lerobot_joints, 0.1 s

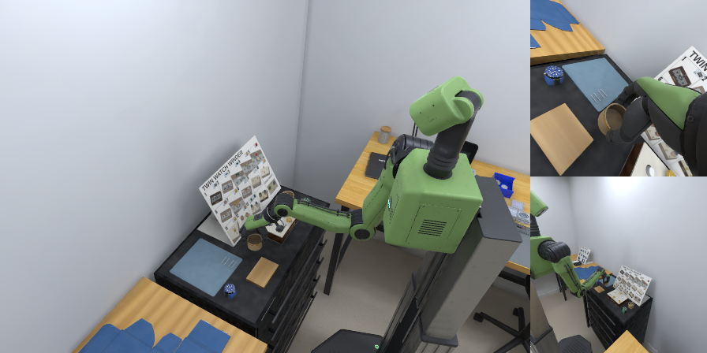R joints 10 0 95 -69 -1, 544 -150 991, -1 0 -100, 100 1 -1, 51, tips 15 12 124, 24 79 125, 6 78 126, -10 42 56. Torso joints 926. Base. Camera 362 788 2147, 12 -75 -66, -99 -17 2
{"j1.pos": 10.1, "j2.pos": -0.5, "j3.pos": 95.3, "j4.pos": -68.7, "j5.pos": -0.6, "grip.pos": 53, "thumb_x.pos": 15.5, "thumb_y.pos": 12.3, "thumb_z.pos": 124.5, "index_x.pos": 23.9, "index_y.pos": 78.7, "index_z.pos": 125.4, "middle_x.pos": 6.3, "middle_y.pos": 78.5, "middle_z.pos": 125.5, "ring_x.pos": -10.0, "ring_y.pos": 42.2, "ring_z.pos": 56.4, "t1.pos": 925.9, "forward.pos": 0.0, "left.pos": 0.0, "turn_left.pos": 0.0}

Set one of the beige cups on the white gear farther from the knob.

{"j1.pos": 8.3, "j2.pos": 4.7, "j3.pos": 97.3, "j4.pos": -69.6, "j5.pos": 8.0, "grip.pos": 38, "thumb_x.pos": 16.3, "thumb_y.pos": 25.3, "thumb_z.pos": 123.4, "index_x.pos": 22.7, "index_y.pos": 73.0, "index_z.pos": 125.1, "middle_x.pos": 6.2, "middle_y.pos": 72.9, "middle_z.pos": 124.0, "ring_x.pos": -10.0, "ring_y.pos": 41.8, "ring_z.pos": 57.1, "t1.pos": 926.0, "forward.pos": 0.0, "left.pos": 0.0, "turn_left.pos": 0.0}
